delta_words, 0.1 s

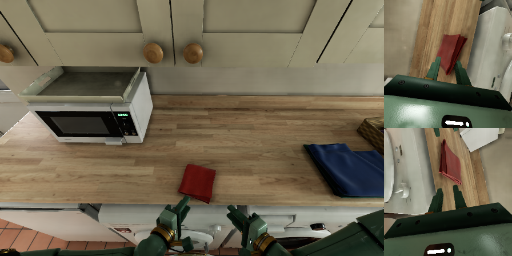R 140 620 181, -51 39 76, 0 -89 46, 25. L -20 605 204, 48 39 79, 0 89 -45, 35. Base. Head 0 46. Camera 1583, 0 72 70, 100 0 0

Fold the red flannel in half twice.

R left 8 up 10 away 15 tipnear 3 cw 3 tipright 2 close 4 L right 1 down 2 near 3 tipaway 0 B500500500
